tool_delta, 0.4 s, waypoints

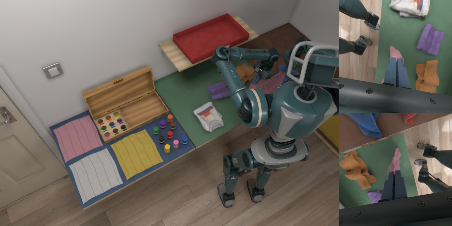R 737 1282 1143, -1 100 0, 44 1 -90, 2. L 533 1285 1049, -19 98 -9, -43 0 90, 2. Base. Camera 1570, 2 84 54, 100 -2 0

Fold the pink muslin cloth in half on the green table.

R503541501500500499498 L495455499500500498498 B500500500
